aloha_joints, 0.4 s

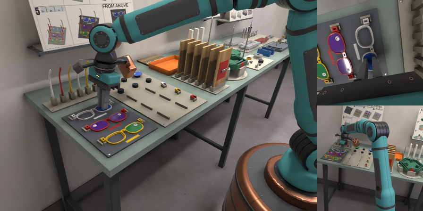R joints 1 21 92 7 62 127, 862 15 784, 9 11 -99, 76 -65 0, 13. Camera 669 657 1173, 0 -86 -51, -100 -4 6
[0.011, 0.368, 1.600, 0.124, 1.081, 2.208, 0.12]

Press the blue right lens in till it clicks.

[0.016, 0.340, 1.598, 0.118, 1.111, 2.124, 0.12]
